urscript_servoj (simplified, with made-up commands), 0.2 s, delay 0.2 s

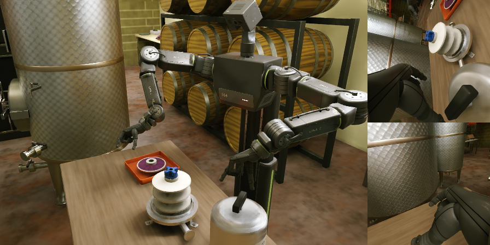R joints 108 36 -146 111 20 -63 -168, 596 -230 235, 65 34 -68, 46 -89 0, 45, tips 12 0 105, 12 78 106, 5 37 62, -8 34 55, -18 32 50. L joints 79 75 -88 104 97 -37 -60, 548 314 280, 48 14 -87, -30 95 -1, 60, tips 13 10 103, 12 -88 104, 6 -36 62, -9 -34 56, -18 -33 50. Torso joints 927. Camera 1203 744 802, -65 -66 -38, -71 71 -1
right: servoj([1.8927, 0.6330, -2.5557, 1.9286, 0.3569, -1.1052, -2.9375])
right: rq_move(112)
right: set_thumb([0.012, 0.000, 0.105])
right: set_index([0.012, 0.078, 0.106])
right: set_middle([0.005, 0.037, 0.062])
right: set_ring([-0.008, 0.034, 0.055])
right: set_little([-0.018, 0.032, 0.050])
left: servoj([1.3787, 1.3062, -1.5391, 1.8115, 1.6953, -0.6376, -1.0537])
left: rq_move(64)
left: set_thumb([0.013, 0.010, 0.103])
left: set_index([0.012, -0.088, 0.104])
left: set_middle([0.006, -0.036, 0.062])
left: set_ring([-0.009, -0.034, 0.056])
left: set_little([-0.018, -0.033, 0.050])
set_torso([0.927])

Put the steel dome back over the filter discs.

right: servoj([1.8922, 0.6320, -2.5555, 1.9278, 0.3580, -1.1055, -2.9378])
right: set_thumb([0.012, -0.001, 0.105])
right: set_index([0.012, 0.079, 0.106])
right: set_little([-0.017, 0.032, 0.050])
left: servoj([1.3608, 1.3431, -1.5260, 1.8015, 1.7337, -0.6185, -1.1356])
left: set_index([0.012, -0.089, 0.104])
left: set_ring([-0.009, -0.033, 0.056])
